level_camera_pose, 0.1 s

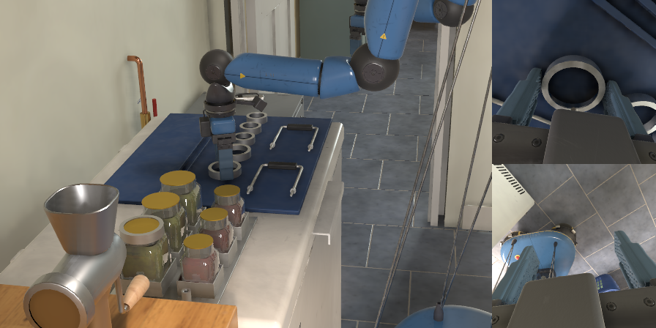R 319 592 2131, 0 100 0, 62 0 79, 94. L -78 651 1502, 0 100 0, -14 0 99, 76. Base. Camera 677, -2 40 92, 100 5 0
R580648783500600500562500579094 L481663625500600500486500599076 B500500500

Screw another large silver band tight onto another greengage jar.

L481663625500600500486500599059
